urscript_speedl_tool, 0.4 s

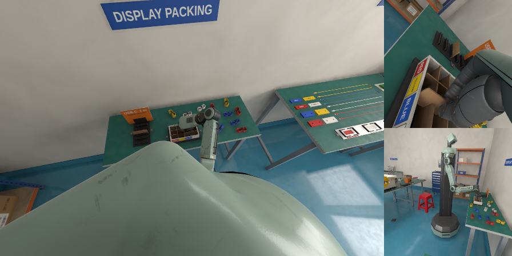R -55 755 446, -19 95 23, -98 -19 -5, 0, tips 19 49 148, 22 64 150, 8 54 76, -14 52 68. Base. Head 56 59. Camera 1597, 0 85 52, 100 0 0

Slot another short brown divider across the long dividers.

speedl(in_tool([0.010, -0.008, 0.042, 0.00, 0.00, 0.00]), a=5)
rq_move(255)
set_thumb([0.000, 0.000, 0.000])
set_index([0.000, 0.000, 0.000])
set_middle([0.000, 0.000, 0.000])
set_ring([0.000, 0.000, 0.000])
set_base([0.000, 0.000, 0.000])
set_head([0.00, 0.00])
